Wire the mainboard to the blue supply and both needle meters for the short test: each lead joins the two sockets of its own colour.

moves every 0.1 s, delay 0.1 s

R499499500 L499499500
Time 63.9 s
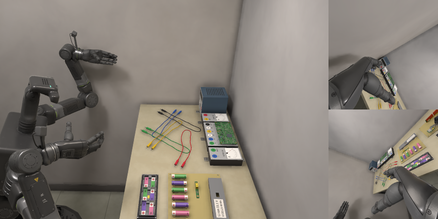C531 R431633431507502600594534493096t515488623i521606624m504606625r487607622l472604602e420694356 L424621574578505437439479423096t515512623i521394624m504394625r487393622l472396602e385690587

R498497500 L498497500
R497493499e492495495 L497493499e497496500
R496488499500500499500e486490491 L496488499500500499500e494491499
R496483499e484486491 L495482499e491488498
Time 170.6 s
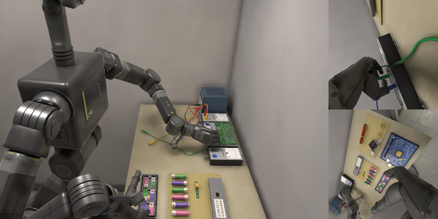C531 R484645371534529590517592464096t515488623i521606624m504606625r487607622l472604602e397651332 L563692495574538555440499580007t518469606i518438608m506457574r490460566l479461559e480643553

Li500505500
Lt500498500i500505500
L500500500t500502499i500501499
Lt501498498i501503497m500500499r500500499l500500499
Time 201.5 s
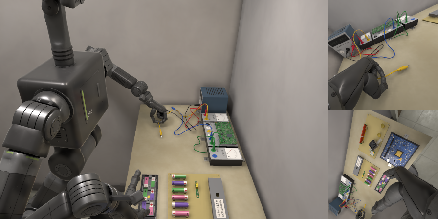C531 R484645372534529589517592464096t515488623i521606624m504606625r487607622l472604602e398651332 L494703540501596472400500497000t518460606i519450607m507455563r490457556l478458551e404621578

L497513496t500497498i501502498m500500502r500501502l500501501e493517491
L497513496t500504500i499493500m499501505r500501504l501501503e494514492
L498508497t499509502i498487501m499500508r500502508l501502507e496509494
Lt500510501i498487501r500501505l501502506e497504497
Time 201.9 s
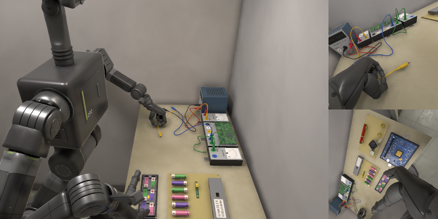C531 R484645372534529589517592464096t515488623i521606624m504606625r487607622l472604602e398651332 L493707539501596472400500497000t518461606i520448607m507455565r490458558l478459552e402627575

L501498500m500499504
L502495500m500500502r500500502l500500502e496502498
L502489500t500500499m500500502e494502496
L504484501500502500500i500501500r500500502e494502496
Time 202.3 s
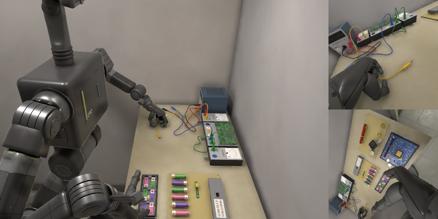C531 R484645372534529590517592464096t515488623i521606624m504606625r487607622l472604602e398651332 L492708539501596473400500497010t518470607i518436608m506455571r490459563l479461558e401628574

L506482501500507501500m500501501e504491505
L508484501500513501500m500501501r500501501e516483513
L511489499499521502500r500501501e526483517
L512492497499527502500t500500501m500501501e528495512
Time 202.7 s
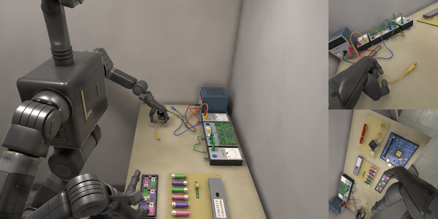C531 R483645372534529590517592464096t515488623i521606624m504606625r487607622l472604602e398651332 L494701539498596473400500506009t518470606i518436608m506456573r490459565l478461559e402625576

L513493495499531502500e527513504
L512494493499532502500m500500501e526523499
L512495494498533502500e533517502
L512495497499532502500
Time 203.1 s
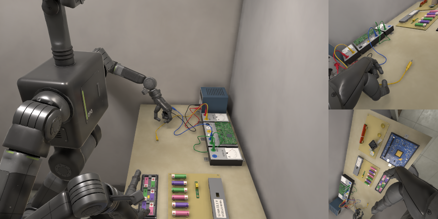C531 R484645372534529589517592464096t515488623i521606624m504606625r487607622l472604602e398651332 L498699538485596475410497544009t518470607i518436608m506457574r490460566l478461559e413628578

L513495502500532502500
L512496506500532502500
L512496511500532502500
L512496514501532502500
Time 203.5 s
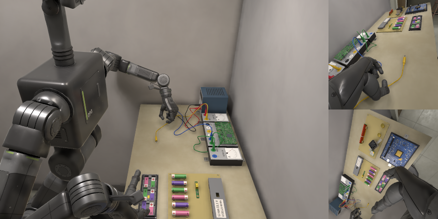C531 R484645372534529589517592464096t515488623i521606624m504606625r487607622l472604602e398651332 L502697538472595484437495578009t518470607i518436608m506456574r490460566l478461559e431628581

L512496516501532502500
L512497515501532501500
L512497515501532501500
L512497515502533502500
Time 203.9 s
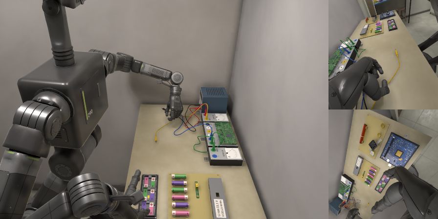C531 R484645372534529589517592464096t515488623i521606624m504606625r487607622l472604602e398651332 L506696545466594498476494597009t518470607i518436608m506456574r490460566l478461559e447630578

L512497517502532502500
L512498519502532501500
L512498523502532501500e532499487
L511498526502533501500e531489491
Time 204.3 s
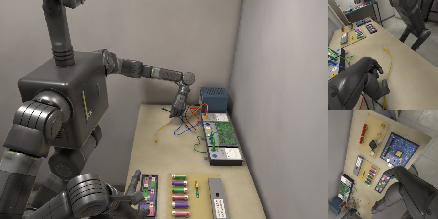C531 R484645372534529589517592464096t515488623i521606624m504606625r487607622l472604602e398651332 L510695553467593514519492598009t518470607i518436608m506456574r490460566l478461559e460636572

L511498531502532501500e528482494
L510499535502532500500e523484495
L510501539503532500500
L509504540503532499500
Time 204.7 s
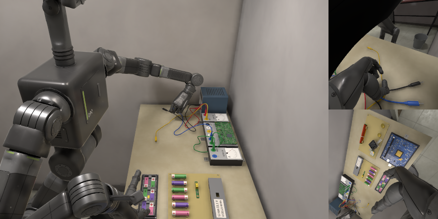C531 R484645372534529589517592464096t515488623i521606624m504606625r487607622l472604602e398651332 L515695565476593529559490580009t518470607i518436608m506456574r490460566l478461559e471631569

L507508537502532499500
L505512532502531499500
L502515525502526500500
L501515519502520500500
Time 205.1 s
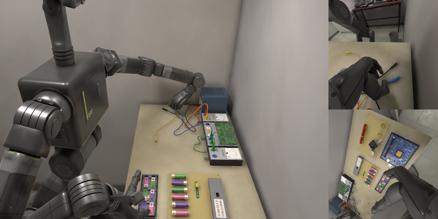C531 R484645372534529589517592464096t515488623i521606624m504606625r487607622l472604602e398651332 L518698580492592539587487548009t518470607i518436608m506456574r490460566l478461559e474630567

L500512511501511499500
L499509505500505499500
L499505501
hold
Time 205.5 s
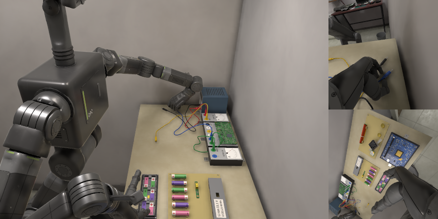C531 R484645372534529589517592464096t515488623i521606624m504606625r487607622l472604602e398651332 L519703586500591541594486531009t518470607i518436608m506456574r490460566l478461559e474630567

hold
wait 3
L500498499
hold
hold
